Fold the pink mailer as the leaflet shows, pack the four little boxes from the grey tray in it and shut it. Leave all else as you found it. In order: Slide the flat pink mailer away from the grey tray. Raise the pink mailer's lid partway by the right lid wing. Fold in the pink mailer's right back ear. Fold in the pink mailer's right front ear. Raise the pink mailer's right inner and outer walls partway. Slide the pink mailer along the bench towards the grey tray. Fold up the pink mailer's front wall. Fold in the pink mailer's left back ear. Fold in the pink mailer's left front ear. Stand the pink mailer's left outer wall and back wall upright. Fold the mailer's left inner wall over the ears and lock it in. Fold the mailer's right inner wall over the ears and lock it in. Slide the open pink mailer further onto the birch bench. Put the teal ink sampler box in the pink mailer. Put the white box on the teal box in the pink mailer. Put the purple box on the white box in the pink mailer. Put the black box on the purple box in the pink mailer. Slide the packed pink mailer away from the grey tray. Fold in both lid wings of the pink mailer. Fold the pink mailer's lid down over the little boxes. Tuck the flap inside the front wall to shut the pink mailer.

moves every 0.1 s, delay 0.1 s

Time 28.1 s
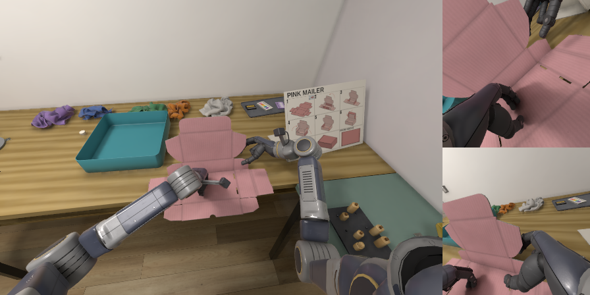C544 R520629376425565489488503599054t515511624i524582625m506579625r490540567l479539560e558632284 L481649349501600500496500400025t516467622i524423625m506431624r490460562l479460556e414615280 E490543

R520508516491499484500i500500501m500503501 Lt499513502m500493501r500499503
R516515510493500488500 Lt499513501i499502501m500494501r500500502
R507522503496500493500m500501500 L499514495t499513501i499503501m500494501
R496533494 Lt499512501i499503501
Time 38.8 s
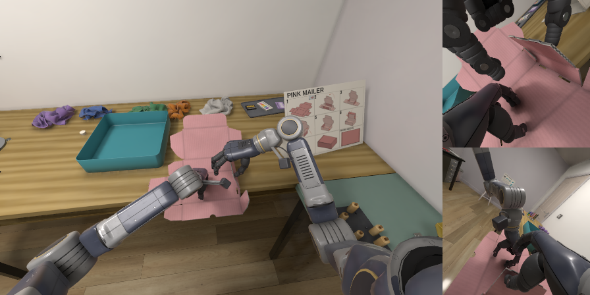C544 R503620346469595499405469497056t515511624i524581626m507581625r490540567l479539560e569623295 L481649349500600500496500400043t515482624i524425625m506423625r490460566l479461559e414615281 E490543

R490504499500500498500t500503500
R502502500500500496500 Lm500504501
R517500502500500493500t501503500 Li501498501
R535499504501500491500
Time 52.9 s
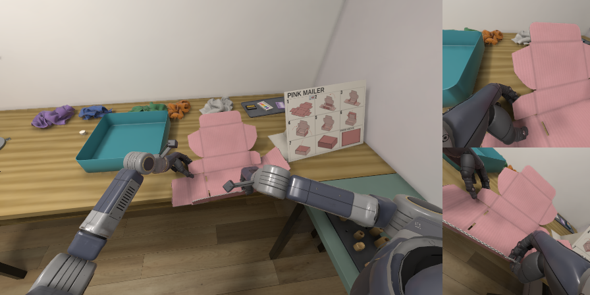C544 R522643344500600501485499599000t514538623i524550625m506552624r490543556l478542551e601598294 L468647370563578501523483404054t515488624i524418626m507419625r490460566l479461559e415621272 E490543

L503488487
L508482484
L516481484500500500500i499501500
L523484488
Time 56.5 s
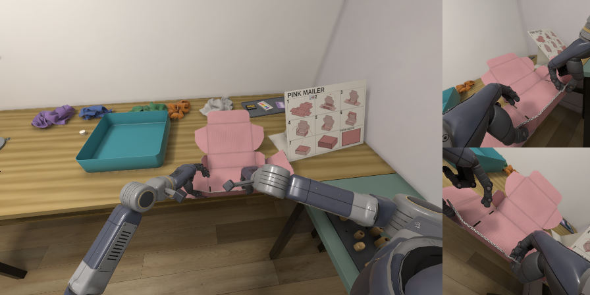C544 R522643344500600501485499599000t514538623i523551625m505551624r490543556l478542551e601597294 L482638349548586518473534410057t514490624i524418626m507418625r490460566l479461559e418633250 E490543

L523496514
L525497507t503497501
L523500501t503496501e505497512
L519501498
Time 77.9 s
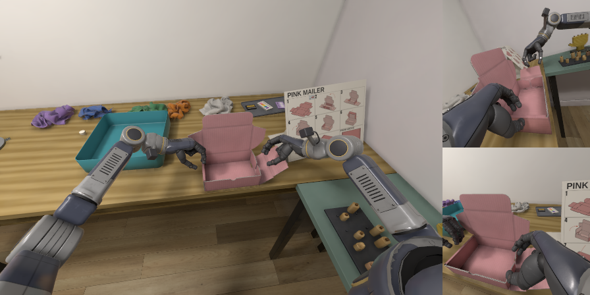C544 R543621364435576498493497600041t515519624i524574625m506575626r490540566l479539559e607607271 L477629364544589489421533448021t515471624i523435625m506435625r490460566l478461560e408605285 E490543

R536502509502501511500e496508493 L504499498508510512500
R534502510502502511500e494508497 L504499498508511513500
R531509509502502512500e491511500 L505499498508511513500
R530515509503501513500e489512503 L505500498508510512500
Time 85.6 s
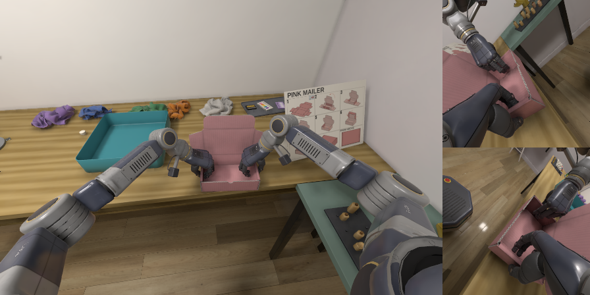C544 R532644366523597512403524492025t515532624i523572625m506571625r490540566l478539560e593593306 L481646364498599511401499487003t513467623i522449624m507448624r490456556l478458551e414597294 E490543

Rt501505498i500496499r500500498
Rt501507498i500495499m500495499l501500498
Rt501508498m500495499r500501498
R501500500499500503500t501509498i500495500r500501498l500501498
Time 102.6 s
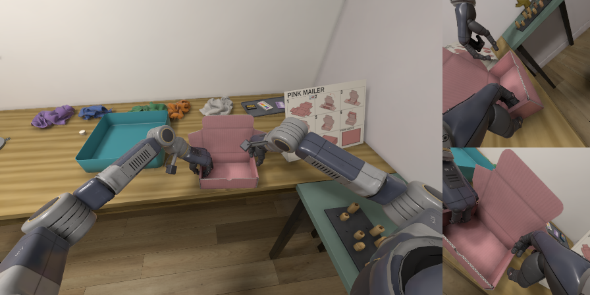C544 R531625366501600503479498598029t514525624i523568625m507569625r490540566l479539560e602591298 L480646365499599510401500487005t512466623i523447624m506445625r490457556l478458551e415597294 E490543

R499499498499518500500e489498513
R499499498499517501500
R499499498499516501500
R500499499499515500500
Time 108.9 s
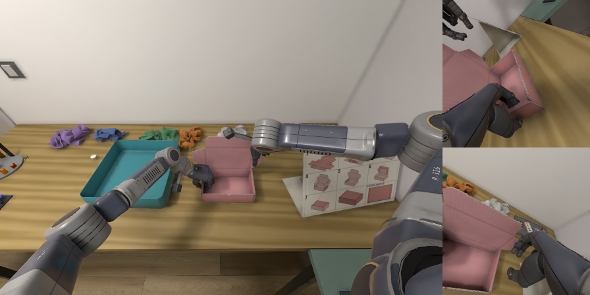C544 R531625365500600500528500596029t514525624i523568625m507569625r490540566l479539560e594556307 L480669365499599510401500487005t513466623i523447624m507445625r490457556l478458551e420605290 E490543

B545480520
B540483518
B534485515
B527488512
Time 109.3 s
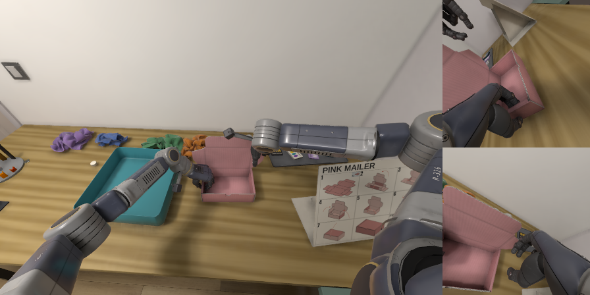C544 R531625365500600500528500596029t514525624i523568625m507569625r490540566l479539560e595556307 L480669365499600510401500487005t513466623i523447624m507445625r490457556l478458551e420605290 E490543

B520491509
B511495505
hold
hold
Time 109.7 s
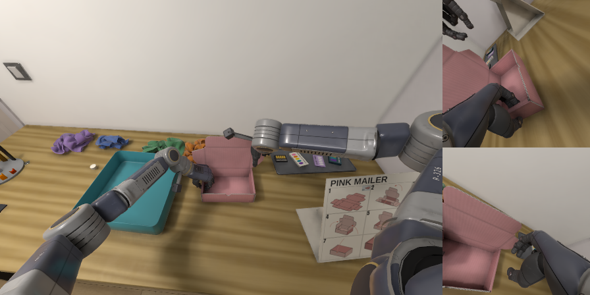C544 R531625365500600500528500596029t514525624i523568625m507569625r490540566l479539560e595556309 L480669364499600510401500487005t513466623i523447624m507445625r490457556l478458551e420605290 E490543

hold
hold
hold
hold
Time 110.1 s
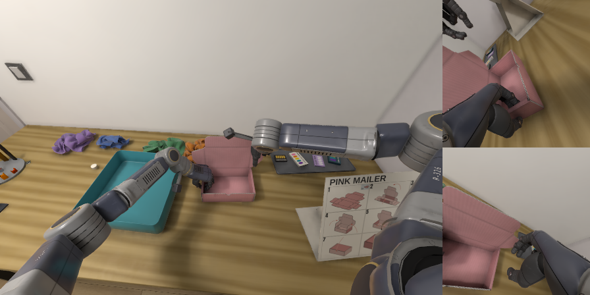C544 R531625365500600500528500596029t514525624i523568625m507569625r490540566l479539560e595556311 L480669365499599510401500487005t512466623i523447624m507445625r490457556l478458551e421605292 E490543

hold
hold
L500499499
R500499498 L500499498 B501500501
R501499496 L501500496 B502499501
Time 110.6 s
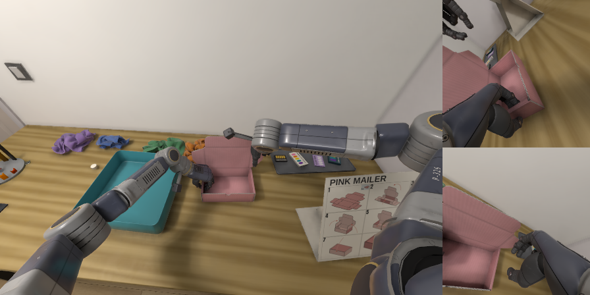C544 R531625365500600500528500596029t514525624i523568625m507569625r490540566l479539560e595556310 L480669365499600510401500487005t513466623i523447624m507445625r490457556l478458551e421605292 E490543

R501499494 L501500495t500493499m499507497 B504499502
R502500493500501500500 L501500493500501500500 B506498502
R502500492 L501500492 B507498503
R502500490 L502500492 B508497504
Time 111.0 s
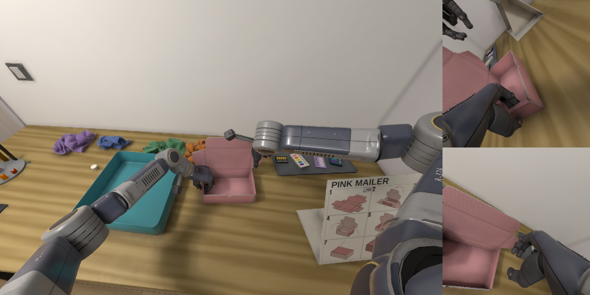C544 R532625363500600500528500596029t514525624i523568625m507569625r490540566l479539560e596556309 L481669363499599510401500488005t512466623i523447624m506445625r490457556l478458551e420606291 E490543

R502499488500501500500 L502500491500501500500 B509497505
R502499487 L502500489 B510497505
R503500487500501500500 L503500488500501500500 B511497505
R503500485e504497496 L503500487 B512496506
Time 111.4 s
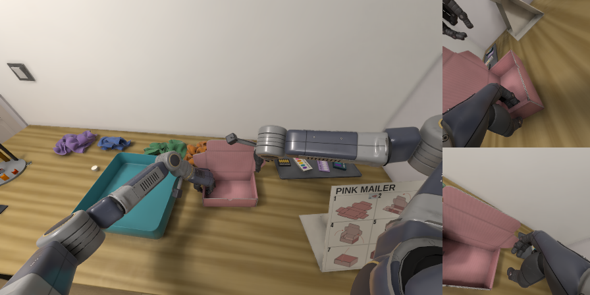C544 R533625358500600500529500596029t514525624i523568625m507569625r490540566l479539560e598556307 L482669359499599510401500489005t512466623i523447624m506445625r490457556l478458551e418607288 E490543

R503500484500501500500e504496496 L503500486500501500500 B513496506
R504499484500502500500 L503500485500502500500 B514496506
R504499483 L504500485 B515495507
R503499482500501499500 L504500484500501499500 B515495507
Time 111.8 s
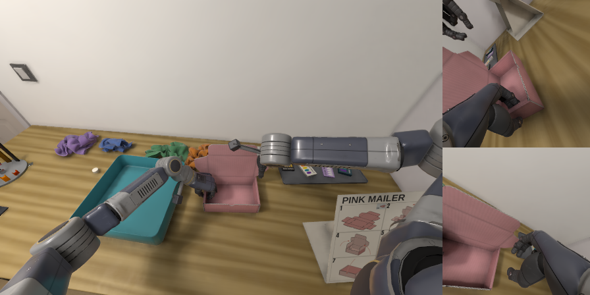C544 R534625352499600500532500595029t514525624i523568625m507569625r490540566l479539560e600556305 L484669353499599510400500491005t512466624i523447624m506445625r490457556l478458551e415609285 E490543

R504500482500502500500 L504500484500501499500 B515495507
R504500481 L504500484500502500500e495502495 B516495507
R503499481500501500500 L504500484e495501496 B516495508
R504500482500501499500e502496497 L504500484500501500500 B516495508
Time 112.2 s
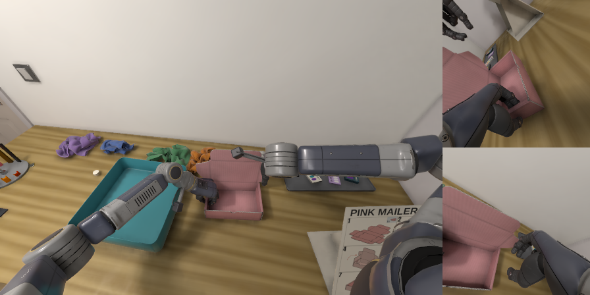C544 R536625344499600501533500594029t514525624i523568625m507569625r490540566l479539560e602556303 L485669347499599511400500493005t512466624i523447624m506445625r490457556l478458551e413611282 E490543

R503500481499502499500 L503500484500501500500 B515495507
R503499481 L502500485500502500500 B515495507
R503499482500501500500 L503500485t501492498 B515496507
R502500483 L503500485499501500500 B515496507
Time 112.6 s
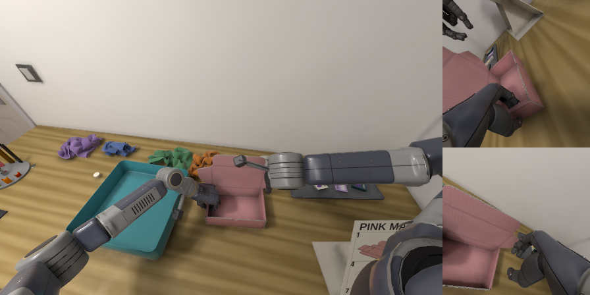C544 R538625336500600500535500594029t514525624i523568625m507569625r490540566l479539560e604555301 L487669340499599511400500495005t512466624i523447624m506445625r490457556l478458551e410613279 E490543

R502500484500502500500 L502500486499501500500 B514496506
R502500485e501498499 L502500487500501500500 B512496506
R502499485500501500500 L502500488500501500500 B511496505
R502499486 L502500488 B511496505
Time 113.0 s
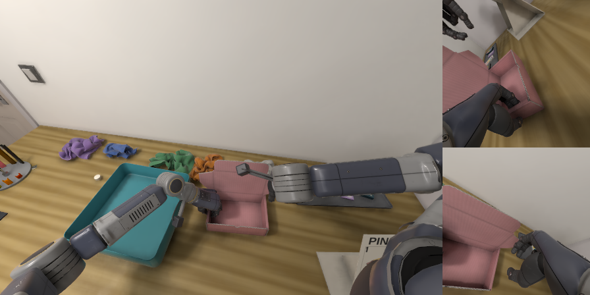C544 R539625329500600500537500593029t514525624i523568625m507569625r490540566l479539560e605555300 L488669334499599510400500497005t512466624i523447624m506445625r490457556l478458551e409615276 E490543

R501499488500501500500 L502500489500501500500 B510497505
R501500490 L501500491 B509497504
R500500491 L501500492500501499500 B507498503
R501499492 L501500493 B506498503
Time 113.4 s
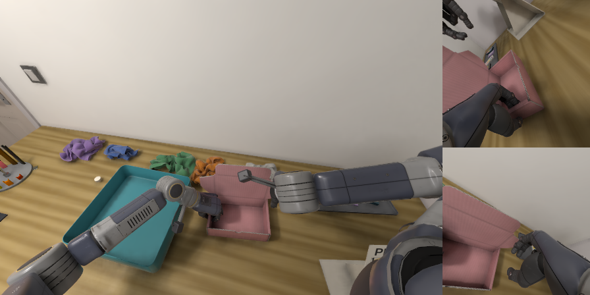C544 R540625325500600500538500592029t514525624i523568625m507569625r490540566l479539560e605555300 L489669330500600510400500498005t512466624i523447624m506445625r490457556l478458551e408616274 E490543

R501499493500501500500 L500500494 B504499502
R500499495 L500500496 B503499501
hold
L500500498
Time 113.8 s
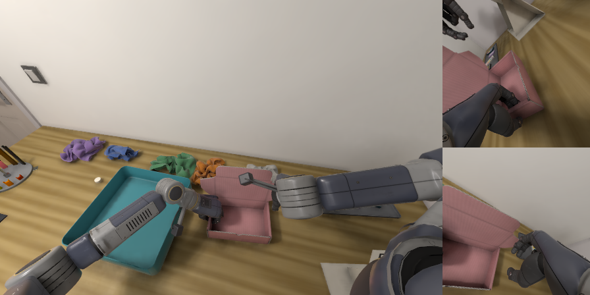C544 R540625323500600500539500592029t514525624i523568625m507569625r490540566l479539560e605556300 L490669329500600510400500498005t512466624i523447624m506445625r490457556l478458551e408617273 E490543

hold
hold
hold
R513503498500507500500t501492500i500508500m500508500
R526507497500513500500t501483500i500517500m500516500
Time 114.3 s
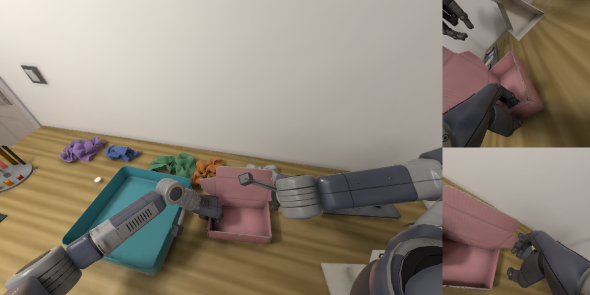C544 R540625323500600500539500592029t514525624i523568625m507569625r490540566l479539560e605556300 L490669329500599510400500498005t512466624i523447624m506445625r490457556l478458551e408617273 E490543

R533510495500517500500t500482500i500517500m500517500e514503480
R535510495500518500500
R536510496500519499500t500495500
R536510496500519499500
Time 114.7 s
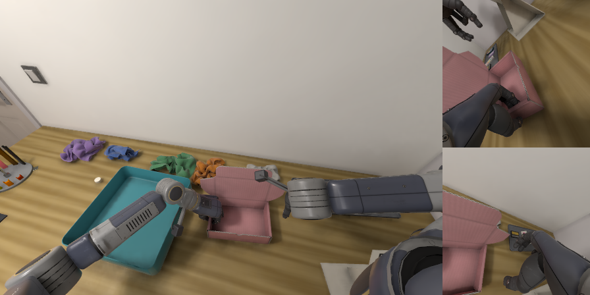C544 R553629322499600500559500580064t515507624i524586625m507586625r490540566l479539560e612557291 L490669329500600510400500498005t512466624i523447624m506445625r490457556l478458551e408617273 E490543

R538511498500518500500e512501473
R539511499500518500500e511499473
R540512501500518499500e510500476
R541512504501517499500e509502476
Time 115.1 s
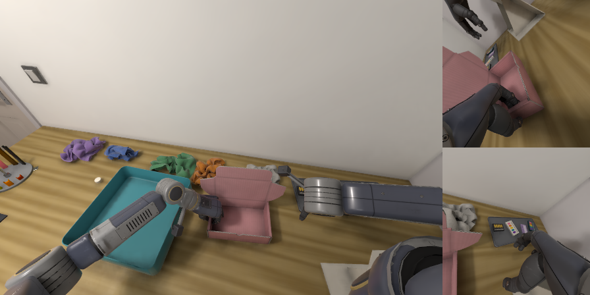C544 R570634321499600500580500561067t515506624i524587625m507587625r490540566l479539560e618558279 L490669329500600510400500498005t512466624i523447624m506445625r490457556l478458551e408617273 E490543

R544513509501517500500e507504477
R546514512502518500500e505505482
R546513514503518500500e503507487
R546513516503517500500e502510491
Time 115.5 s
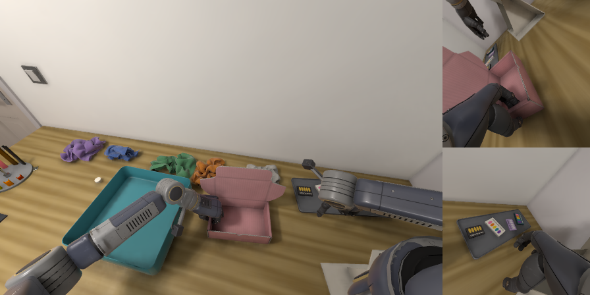C544 R587640324500600501591500541067t515506624i524587625m507587625r490540566l479539560e621560269 L490669329500600510400500498005t512466624i523447624m506445625r490457556l478458551e408617273 E490543

R546513518503517499500e501510498
R547513519503517499500e500510503 Lt502491498i500502500
R545513521504516500500e499513505 Le500500500
R545513521504516500500e498514508
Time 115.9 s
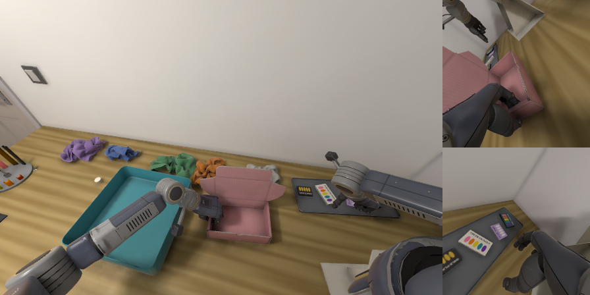C544 R608646332501600505599499515067t515506624i524587625m507587625r490540566l479539560e622564267 L490669329500600510400500498005t512466624i523447624m506445625r490457556l478458551e408617273 E490543

R545513521504516499500e497515511
R544512522504516499500e495516516
R545512522504516499500e493516520
R544512523505516499500e491517523
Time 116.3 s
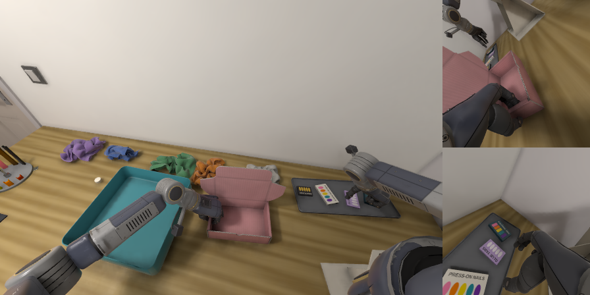C544 R628652342502599510600499490067t515506624i524587625m507587625r490540566l479539560e620571272 L490669329500600510400500498005t512466624i524447625m506445625r490457556l478458551e408617273 E490543

R542512521504515499500e489517524
R540511520504514499500e486517528
R537510518504513499500e483516530
R531509515503511499500
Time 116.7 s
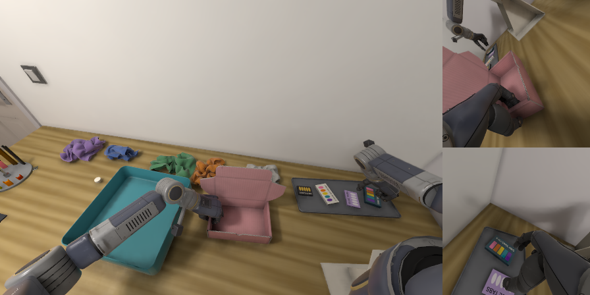C544 R650658353506599515594499465067t515506624i524587625m507587625r490540566l479539560e616578282 L489669329500600510400500498005t512466624i524447625m506445625r490457556l478458551e408617273 E490543

R518505508501506499500
hold
R499498500501500500500
hold
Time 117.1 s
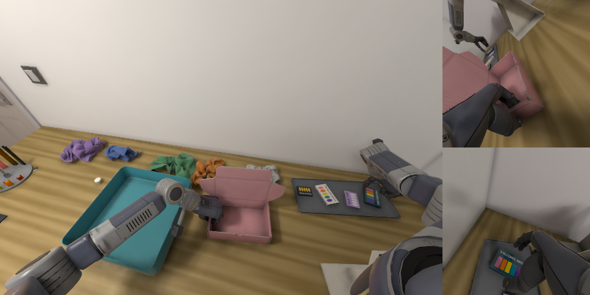C544 R659662357508598516589500455067t515506624i524587625m507587625r490540566l479539560e610582290 L489670328500600510400500498005t512466624i524447625m506445625r490457556l478458551e408617273 E490543

R499500499
R502509499
R505518499
R504520499 Lt501491497i499503499
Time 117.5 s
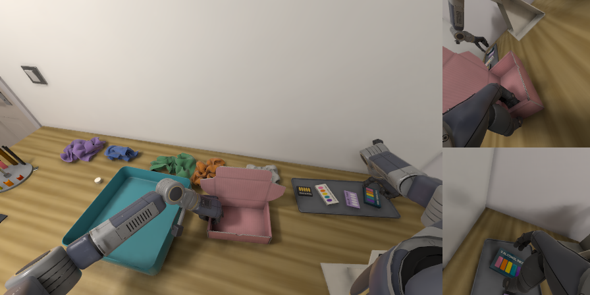C544 R659662357508598517589500455067t515506624i524587625m507587625r490540566l479539560e610583290 L489669329500599510400500498005t512466624i524446625m506445625r490457556l478458551e408617273 E490543

R502517498
R500513498
R500509499
R499504499
